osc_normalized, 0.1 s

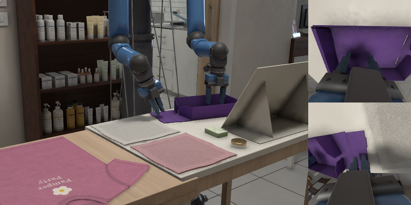R 386 -195 815, 7 41 -91, -16 -89 -42, 12. L 434 70 831, 0 -2 -100, -34 -94 2, 54. Base. Camera 1690 -1088 1272, -80 53 -26, 55 84 2

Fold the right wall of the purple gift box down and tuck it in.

[-0.002, 0.000, -0.014, 0.031, -0.013, -0.001, 0.99, -0.003, -0.035, 0.043, -0.021, 0.003, -0.102, -0.15, 0.000, 0.000, 0.000]
